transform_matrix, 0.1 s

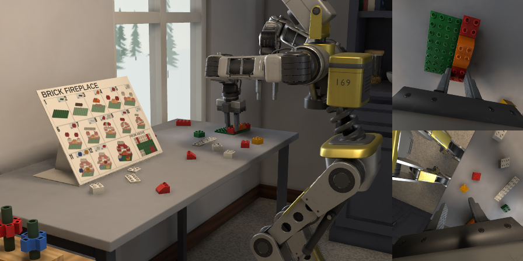R 240 -50 181, 0 0 -100, 75 66 0, 50. L 419 -139 27, -2 -12 -99, -99 15 0, 30. Base. Camera -439 1731 479, 47 -86 -22, -88 -48 0
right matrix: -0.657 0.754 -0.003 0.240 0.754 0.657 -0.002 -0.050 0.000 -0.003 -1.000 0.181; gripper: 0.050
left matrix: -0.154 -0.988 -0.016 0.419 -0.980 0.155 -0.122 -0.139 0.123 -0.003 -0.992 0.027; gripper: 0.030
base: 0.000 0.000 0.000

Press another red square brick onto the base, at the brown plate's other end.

right matrix: -0.657 0.753 -0.002 0.240 0.754 0.657 -0.001 -0.050 0.001 -0.003 -1.000 0.182
left matrix: -0.154 -0.988 -0.016 0.419 -0.981 0.154 -0.120 -0.139 0.122 -0.003 -0.993 0.025; gripper: 0.000
